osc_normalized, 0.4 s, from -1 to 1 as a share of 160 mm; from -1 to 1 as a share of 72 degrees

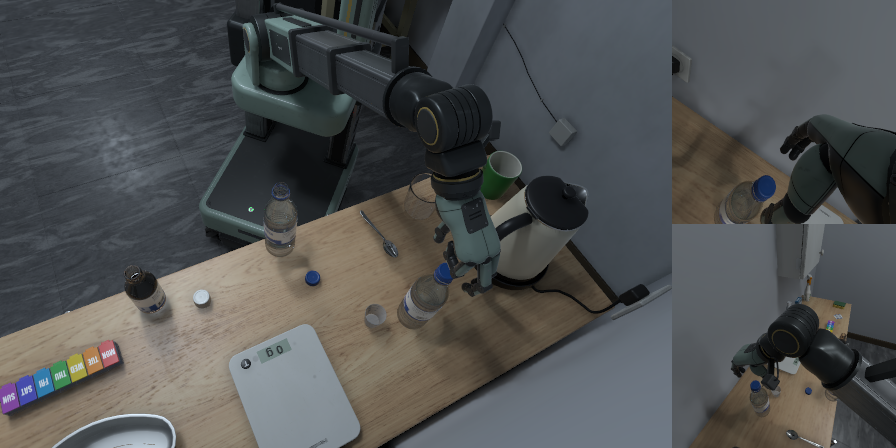R 628 514 262, 0 0 -100, 69 72 0, 71, tips 15 4 124, 23 90 125, 6 89 125, -10 40 66. Camera 983 364 840, -51 -6 -86, -31 94 12

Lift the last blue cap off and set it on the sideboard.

[0.001, 0.002, -0.102, 0.000, 0.002, -0.198, -0.09, 0.000, 0.035, 0.000, 0.000, -0.046, 0.000, 0.000, -0.042, 0.000, 0.000, 0.000, 0.000]
